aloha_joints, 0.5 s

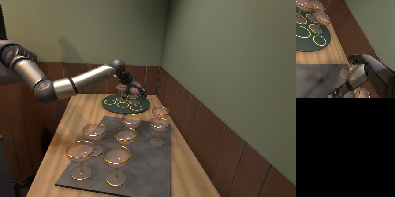R joints 147 112 57 87 -107 -74 -5, 383 -575 161, 1 0 -100, 96 -29 1, 81, tips 13 -19 99, 17 98 99, 3 98 100, -11 98 97. Torso joints 827. Base. Camera -300 -1131 525, 77 52 -37, 59 -80 8
[2.574, 1.950, 1.003, 1.526, -1.869, -1.284, -0.090, 1.00, 0.013, -0.019, 0.099, 0.017, 0.098, 0.099, 0.003, 0.098, 0.100, -0.011, 0.098, 0.097, 0.827, 0.000, 0.000, 0.000]

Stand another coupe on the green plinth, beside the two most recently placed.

[2.535, 2.088, 1.240, 1.379, -1.916, -1.377, -0.350, 1.00, 0.012, -0.020, 0.098, 0.017, 0.098, 0.099, 0.003, 0.099, 0.100, -0.011, 0.098, 0.097, 0.827, 0.000, 0.000, 0.000]
